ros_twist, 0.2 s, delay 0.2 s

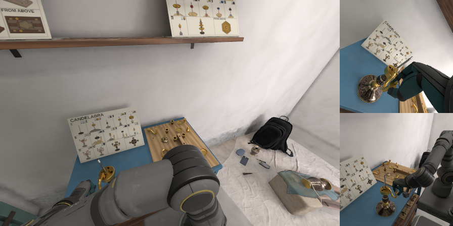R 264 335 231, 16 -4 -99, 95 -27 16, 6, tips 12 26 104, 13 52 105, 5 37 53. Base. Camera 21 128 708, 76 -29 -59, -36 -93 0

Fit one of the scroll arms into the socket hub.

twist: {linear: {x: 0.000, y: 0.000, z: 0.000}, angular: {x: 0.00, y: 0.00, z: 0.00}}
gripper: {position: 0.000}
thumb: {thumb_x: 0.000, thumb_y: 0.000, thumb_z: 0.000}
index: {index_x: 0.000, index_y: 0.000, index_z: 0.000}
middle: {middle_x: 0.000, middle_y: 0.000, middle_z: 0.000}
cmd_vel: {linear: {x: 0.000, y: 0.000}, angular: {z: 0.00}}
